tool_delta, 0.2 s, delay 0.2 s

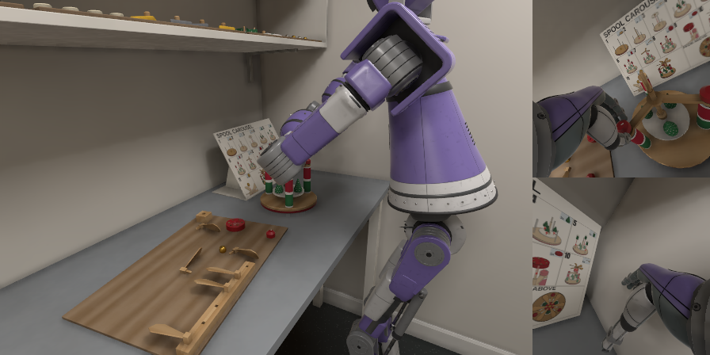R 184 329 1429, -5 91 42, -12 -42 90, 96, tips 15 -12 123, 21 106 124, 4 106 125, -13 107 122. L 66 339 1044, 2 100 1, 93 -2 -37, 21, tips 15 -29 124, 24 -65 125, 6 -65 125, -10 -42 56. Base. Camera 501, -1 33 94, 100 4 0

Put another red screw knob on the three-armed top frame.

R500500500t500500500i500500500r500500500 L500500503500500503485t501488497i499506499m500505498r500500500 B500500500
